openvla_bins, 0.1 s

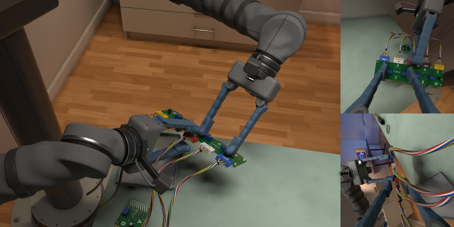R 33 48 711, 65 -4 76, -36 86 36, 32. L 101 53 718, -51 85 14, -72 -50 48, 57. Camera 692, 0 -68 -73

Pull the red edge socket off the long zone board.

128 128 129 128 128 128 0 128 128 128 128 128 128 98
